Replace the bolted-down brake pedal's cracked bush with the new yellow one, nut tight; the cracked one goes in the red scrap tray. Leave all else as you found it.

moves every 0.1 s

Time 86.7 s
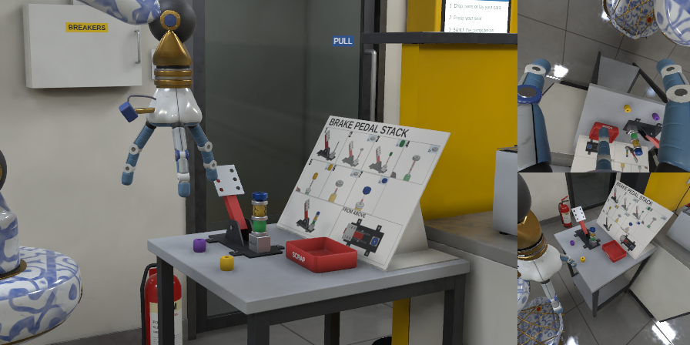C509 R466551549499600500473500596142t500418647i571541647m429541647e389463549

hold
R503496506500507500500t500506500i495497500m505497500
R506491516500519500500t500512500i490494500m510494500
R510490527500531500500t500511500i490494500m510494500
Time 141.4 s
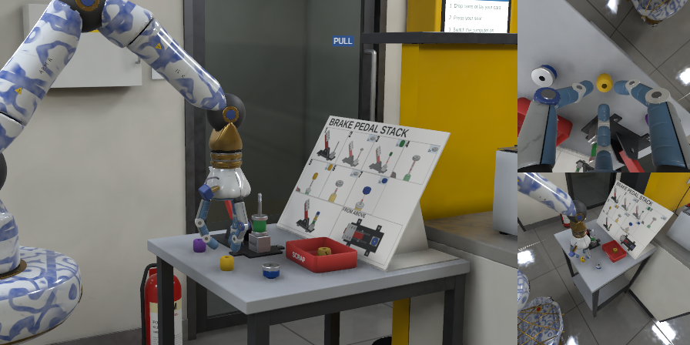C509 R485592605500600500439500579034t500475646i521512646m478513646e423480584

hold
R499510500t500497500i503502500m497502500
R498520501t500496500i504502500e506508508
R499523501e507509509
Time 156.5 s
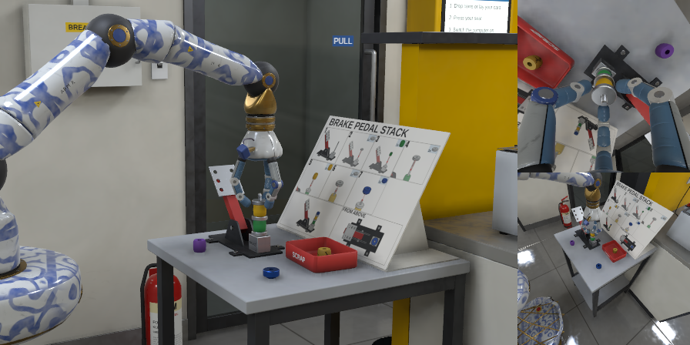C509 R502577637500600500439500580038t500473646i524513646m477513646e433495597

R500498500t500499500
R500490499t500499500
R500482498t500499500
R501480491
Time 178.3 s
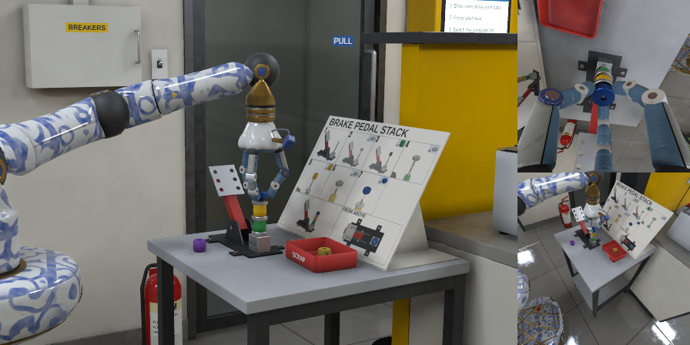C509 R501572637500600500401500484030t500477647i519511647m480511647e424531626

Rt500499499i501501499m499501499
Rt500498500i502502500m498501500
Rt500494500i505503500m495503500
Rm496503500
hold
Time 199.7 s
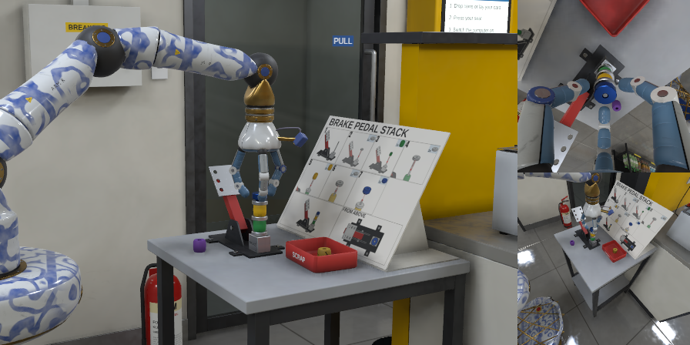C509 R501573637500600500422500437046t500470646i528515646m474516646e425500609

R500489499500499500500i499500500
R499477499500497500500
R496468497500496500500
R493463495500495500500
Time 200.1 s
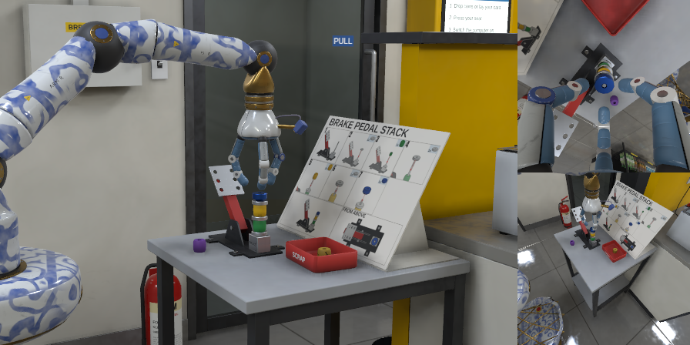C509 R500565636500600500424500435046t500469647i527515646m473516647e424497607

R490459493500494501500
R489458492500494501500
R491462492500495500500
R492469493500496500500
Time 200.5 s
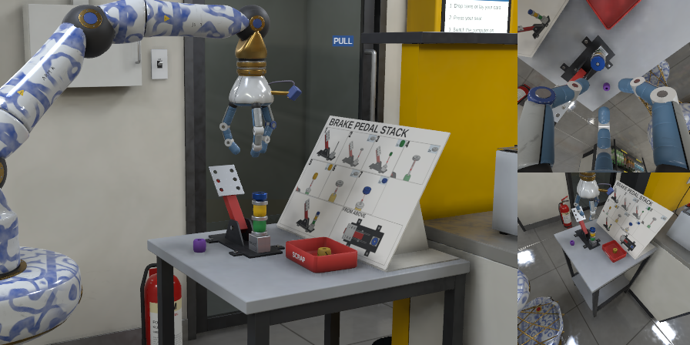C509 R496548633500600500430500429046t500469647i527515646m473516647e421490602

R495481496
R498493499499499501500
hold
R500501500500500500500
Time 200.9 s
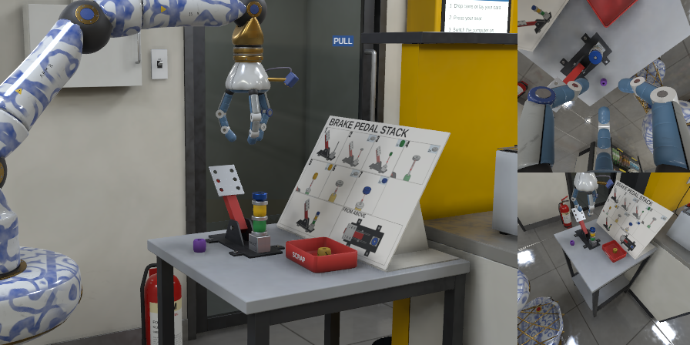C509 R495543633499600500432499427046t500469647i527515646m473516647e421489601

hold
hold
hold
hold
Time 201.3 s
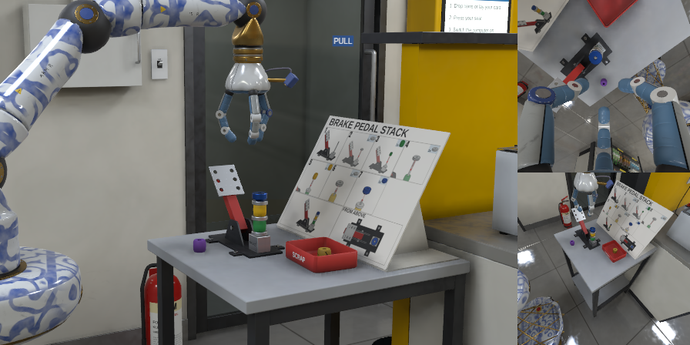C509 R495543633500600500432500427046t500469647i527515646m473516647e420489601

hold
hold
hold
hold
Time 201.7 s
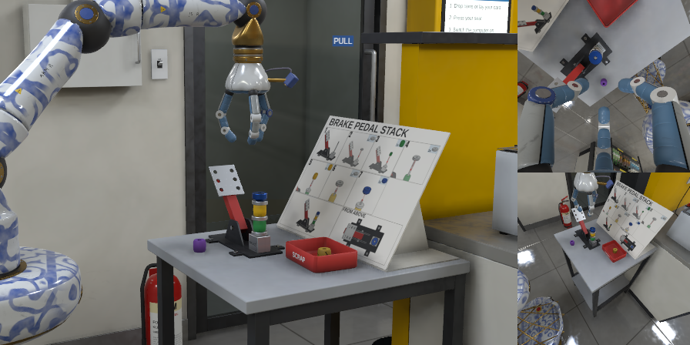C509 R495543633500600500431500427046t500469647i527515646m473516647e420489601

hold
hold
hold
hold
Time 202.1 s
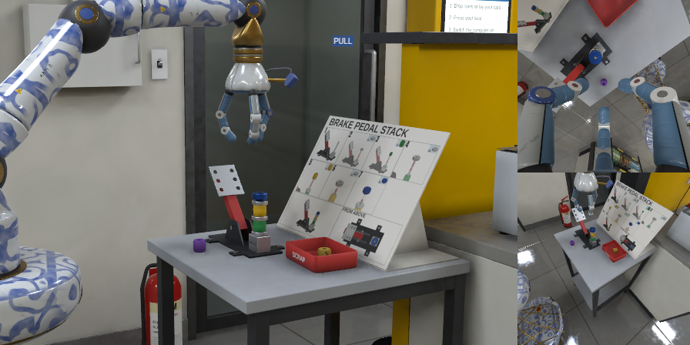C509 R495543633500600500431500427046t500469647i527515646m473516647e420489601

done
